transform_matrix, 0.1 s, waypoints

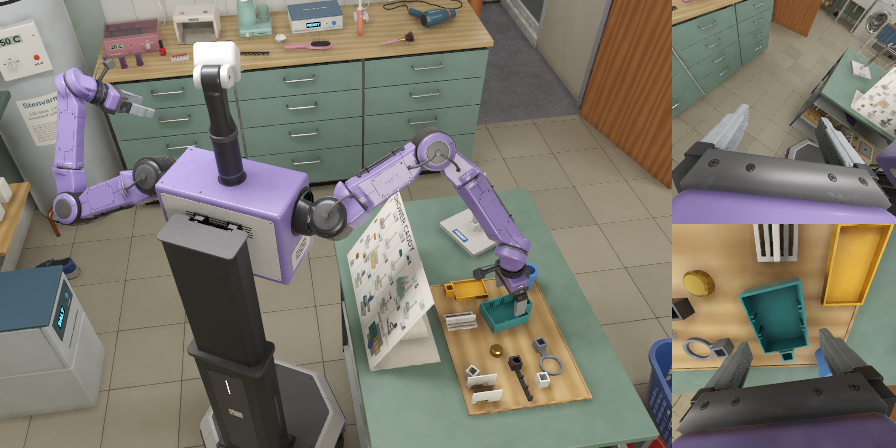R 250 -694 88, 10 -12 -99, 79 62 0, 94. L 315 452 419, 61 -50 -62, -57 -82 10, 94. Base. Camera -881 -658 1419, 65 28 -70, 36 -93 -3
right matrix: -0.611 0.786 0.096 0.250 0.776 0.618 -0.123 -0.694 -0.156 0.000 -0.988 0.088; gripper: 0.094
left matrix: 0.554 -0.566 0.610 0.315 -0.288 -0.818 -0.498 0.452 0.781 0.100 -0.616 0.419; gripper: 0.094
base: 0.000 0.000 0.000

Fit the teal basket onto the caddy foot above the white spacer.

right matrix: -0.626 0.772 0.109 0.246 0.760 0.635 -0.136 -0.695 -0.174 -0.003 -0.985 0.088
left matrix: 0.554 -0.566 0.610 0.316 -0.287 -0.818 -0.498 0.452 0.781 0.101 -0.616 0.419
